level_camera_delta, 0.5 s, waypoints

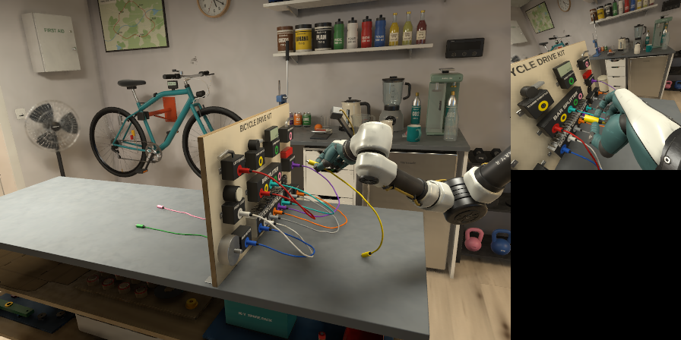R 150 289 961, -68 65 32, 34 -11 93, 1, tips 17 34 106, 20 56 108, 7 46 62, -10 43 56, -22 42 51. Base. Camera 560, -2 29 96, 100 5 0

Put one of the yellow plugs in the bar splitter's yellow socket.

R464568555467513476499t501509496i501491495m500500500r500500500l501499501 B500500500
